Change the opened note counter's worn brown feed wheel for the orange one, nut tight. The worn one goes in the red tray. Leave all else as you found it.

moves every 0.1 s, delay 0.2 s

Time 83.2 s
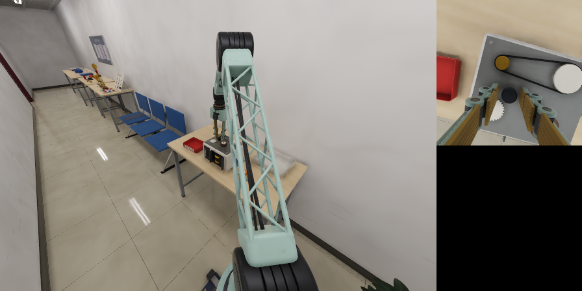C535 R505656505500600500580500440044e514510405

R501479496504500497500
R502474492509500493528
R505475485512500490500
R506481479514500489500
R507489478514500489500
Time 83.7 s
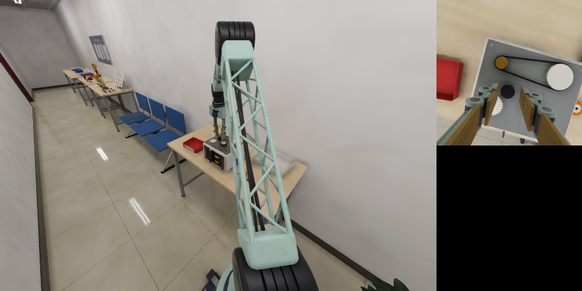C535 R505649504505600507580500440045e512502398

R506493477513499489500
R505497480511500490500
R504500482509500492500
R504502484508500492500
R504506484508500492500
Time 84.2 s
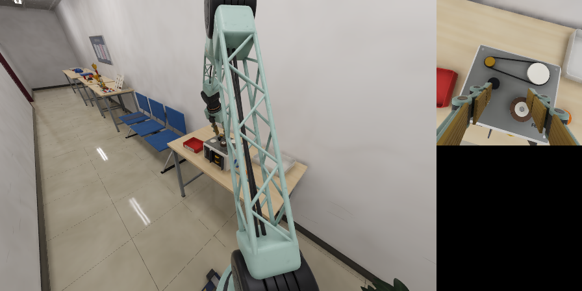C535 R509643492522592532580501441072e506485380

R504507484508500493500
R503510487506501494500
R502513491505501495500
R501515495
R501515498501500499500
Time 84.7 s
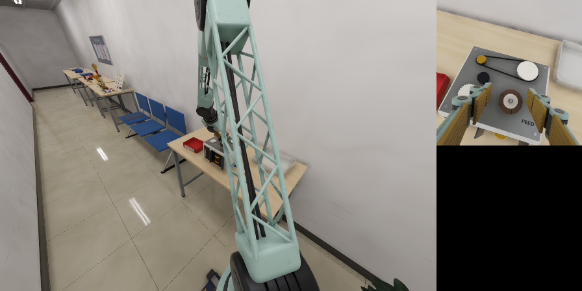C535 R510646484533582546581501441072e500483376

R500514499
R500512500
R500507500
hold
hold
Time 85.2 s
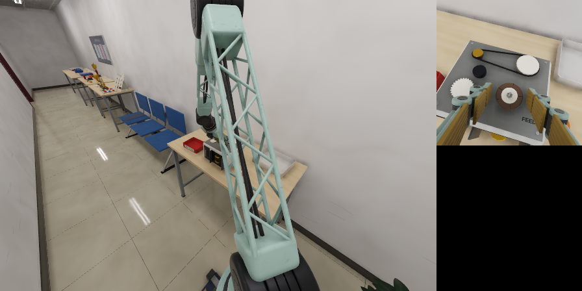C535 R511653483534581547581500441072e499486379

R500499500500500500473
R500500500
hold
hold
hold
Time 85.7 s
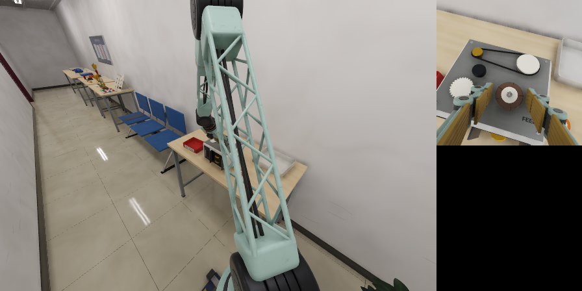C535 R511654482535581547581500441056e498487380

hold
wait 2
R500490500500500500490
R500479500
R500471500
R499472502
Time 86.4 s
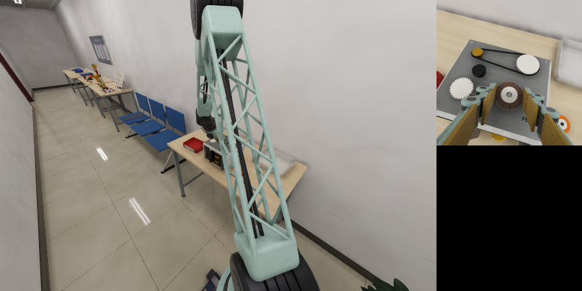C535 R511653482535581547581500441052e499486378

R492476507
R484483514
R474495525500499499500
R467504532
R463512535501498500500
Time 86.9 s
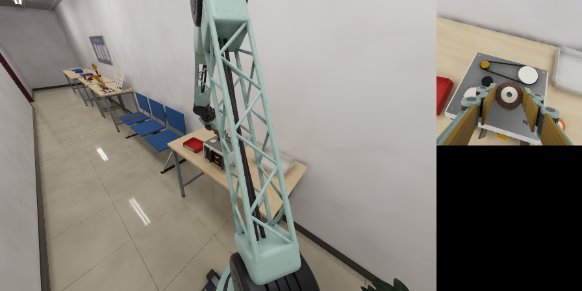C535 R507639486534581547581500441052e499480372

R463514535502497500500
R464516535503496500500
R464518534503496501500
R465520534503496501500
R465521534502496501500
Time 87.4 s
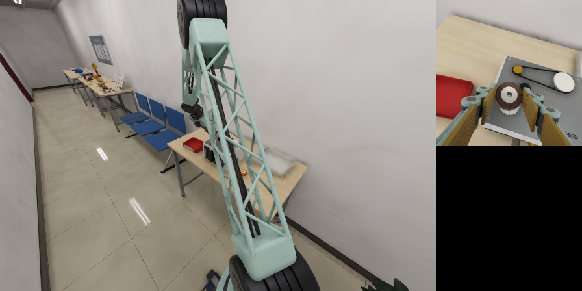C535 R486646506534582547583498444052e486497387

R465522534502496501500
R466523534503496501500
R467525532503496501500
R467526532503496500500
R468528532503496500500
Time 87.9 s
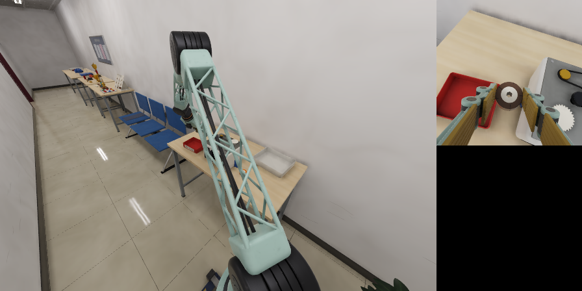C535 R469657522531582548585498447052e477513397

R470529531
R474530527503497501500
R479529521
R488523514
R495516507503498501500
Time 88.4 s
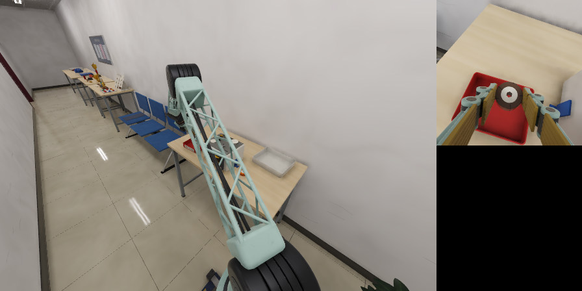C535 R451674539529582549587498451052e465540410

R499508502
hold
hold
hold
R503505502
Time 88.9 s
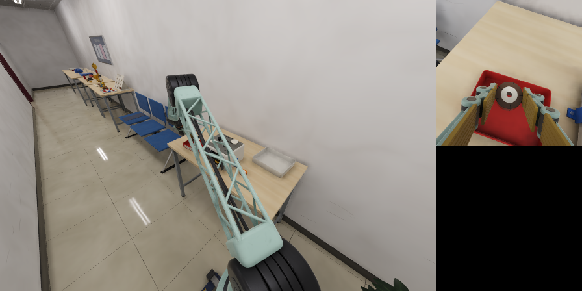C535 R448680542528581552588500453052e464543411

R505511503
R505516503
R503518502
R501520501
R501522501
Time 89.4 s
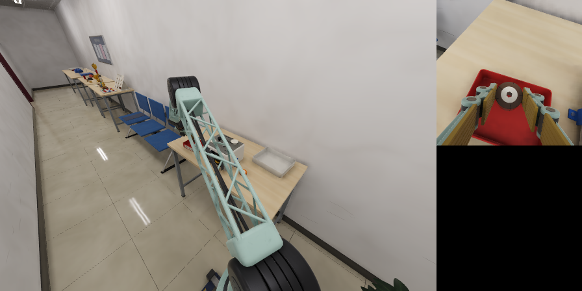C535 R450684543528581551588500452052e465546412

R500518500
R500514500
R500509499
R500505500500500500514
hold
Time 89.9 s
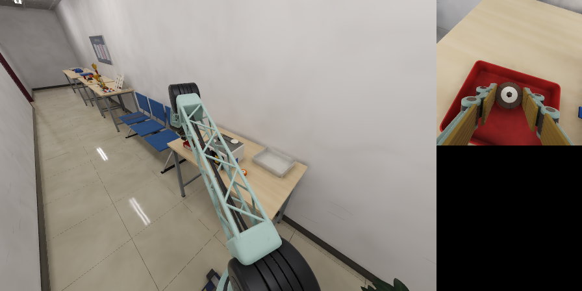C535 R450695543528581552588500452052e464554415

hold
hold
hold
hold
R500488500
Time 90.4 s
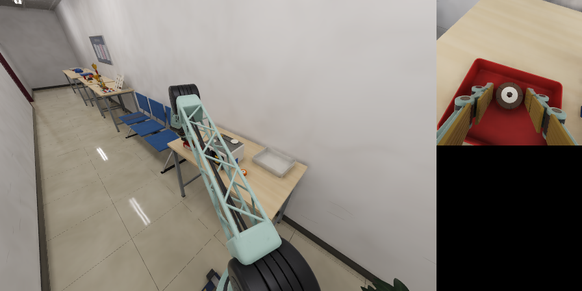C535 R450696543528581552588500452066e464554415

R500475499
R502463497
R505460495
R512455489499501500500
R518453483499502500500
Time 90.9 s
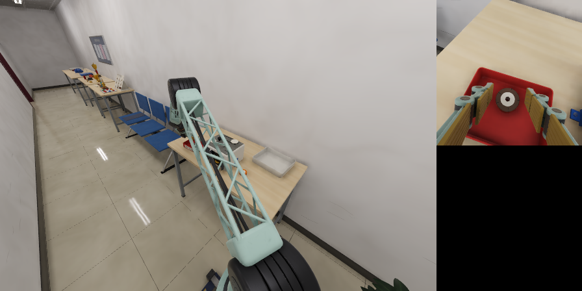C535 R451684543528581552588500453066e465547413

R524455478
R527459475498502500516
R531463472
R534468470497503499500
R536471468
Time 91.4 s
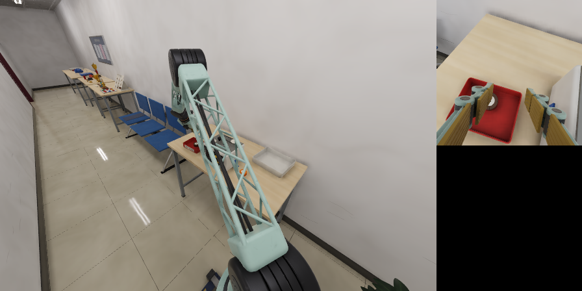C535 R462660532527581552588502452066e473522402

R536474467498503500500
R538477465498503500500
R540480465497503499500
R539483464497503499500
R541486463497503499500
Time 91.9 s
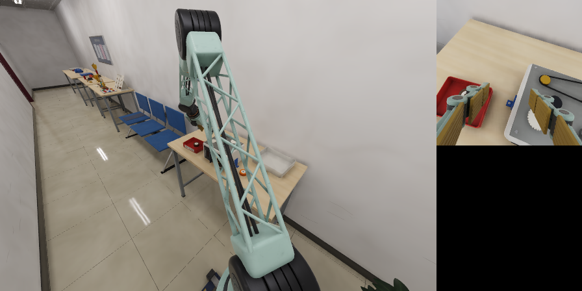C535 R481645513528581551586502449082e485499389

R541489463497503499500
R541492463497503499500
R542495462497503499500
R542498462498503500500
R542502462498504500500
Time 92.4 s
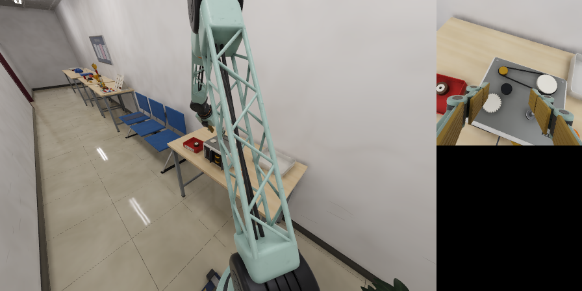C535 R502638493530582549585501447082e498483375

R542506462
R541512463497503499500
R541516463
R538522465498503499500
R536527466
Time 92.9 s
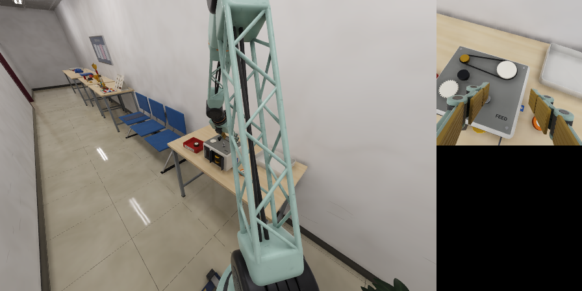C535 R524641472530583547583502444082e509474366

R533535470498503499500
R529540474
R523546478
R518549483499502500500
R512548489
